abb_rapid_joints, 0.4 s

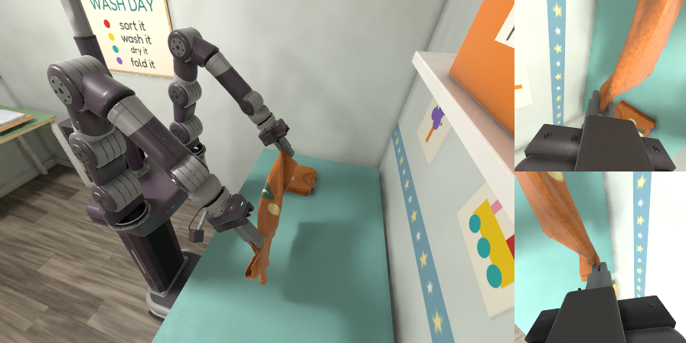R joints 7 7 -2 126 28 10 -123, 498 -223 1180, 64 0 -77, 77 0 64, 3. L joints -3 11 -9 131 -18 7 -70, 494 172 1173, 64 0 -77, -77 -1 -64, 7. Torso joints 769. Base. Camera 606 -542 1662, -24 74 -63, 95 31 0
T_ROB_R: MoveAbsJ [6.8,7.1,-1.7,125.9,27.6,9.9,-122.6], vmax, fine, tool0;
T_ROB_R: g_MoveTo 2.5;
T_ROB_L: MoveAbsJ [-3.3,10.6,-8.8,131.4,-17.6,7.2,-69.6], vmax, fine, tool0;
T_ROB_L: g_MoveTo 6.7;
Set_torso [768.9];
Set_base [0.0,0.0,0.0];

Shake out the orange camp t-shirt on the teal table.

T_ROB_R: MoveAbsJ [6.8,7.1,-1.7,126.0,27.7,9.9,-122.8], vmax, fine, tool0;
T_ROB_R: g_MoveTo 0.0;
T_ROB_L: g_MoveTo 1.1;
